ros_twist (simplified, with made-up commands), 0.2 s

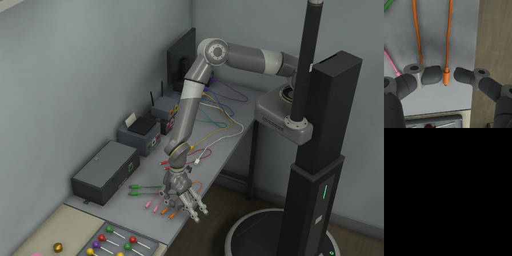R 158 582 28, -10 11 -99, -97 -24 7, 14, tips 0 -20 158, 30 125 156, 0 18 160, -30 124 157. Base. Camera -971 1521 1523, 60 -54 -60, -66 -75 1

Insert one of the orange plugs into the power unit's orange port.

twist: {linear: {x: 0.003, y: -0.004, z: -0.067}, angular: {x: 0.00, y: 0.00, z: 0.00}}
gripper: {position: 0.012}
thumb: {thumb_x: 0.000, thumb_y: 0.000, thumb_z: 0.000}
index: {index_x: 0.000, index_y: -0.002, index_z: 0.005}
middle: {middle_x: 0.000, middle_y: -0.005, middle_z: 0.000}
ring: {ring_x: 0.000, ring_y: 0.000, ring_z: 0.000}
cmd_vel: {linear: {x: 0.000, y: 0.000}, angular: {z: 0.00}}
